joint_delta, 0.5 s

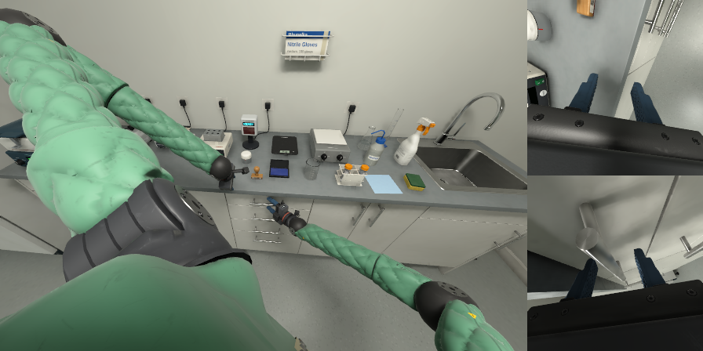R joints 56 -7 -111 73 -112 -17 -91, 527 520 35, 0 99 -12, -11 -12 -99, 55. L joints 21 113 -68 141 27 -52 25, 378 624 214, 35 35 -87, -61 -61 -50, 50. Torso joints 805. Camera 114 74 803, 47 56 -68, 77 -64 0

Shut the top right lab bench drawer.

R435569564593515561386505 L500501499501499500501500
